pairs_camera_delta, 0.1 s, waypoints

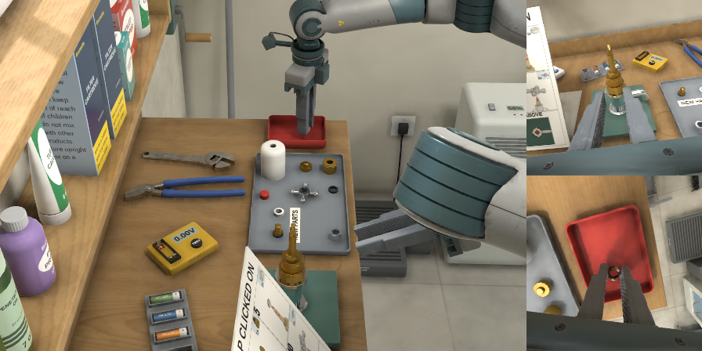R 94 -113 1581, 1 78 63, 44 -57 70, 19. L 157 99 1098, -90 31 30, 4 -63 78, 26. Base. Camera 1775, -1 -78 -62

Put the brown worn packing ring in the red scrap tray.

R: position x=+0 y=+9 z=+7 grip=-19 | L: position x=+0 y=+1 z=-1 | base forward=+0 left=+1 turn_left=+0.0
